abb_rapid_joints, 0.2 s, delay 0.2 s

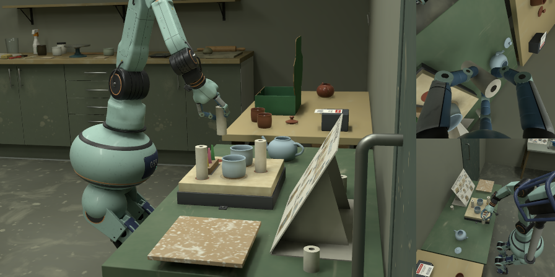R joints 37 1 135 -121 -55 75, 324 -58 964, 36 51 -78, 80 26 54, 32, tips 0 -24 146, 17 10 145, -25 14 146. Torso joints 213. Base. Camera 769 -2018 1362, -24 94 -24, 97 24 -3
MoveAbsJ [36.9,1.0,135.4,-121.3,-55.4,75.2], vmax, fine, tool0;
g_MoveTo 32.2;
Set_thumb [0.0,-24.1,145.6];
Set_index [17.1,10.1,144.7];
Set_middle [-24.8,13.7,146.3];
Set_torso [213.5];
Set_base [0.0,0.0,0.0];

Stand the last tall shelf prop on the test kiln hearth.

MoveAbsJ [47.0,6.5,131.7,-116.3,-50.8,79.2], vmax, fine, tool0;
g_MoveTo 17.3;
Set_thumb [-1.0,-13.2,140.8];
Set_index [11.1,11.1,142.6];
Set_middle [-7.8,0.9,137.5];
Set_base [0.1,0.0,0.0];
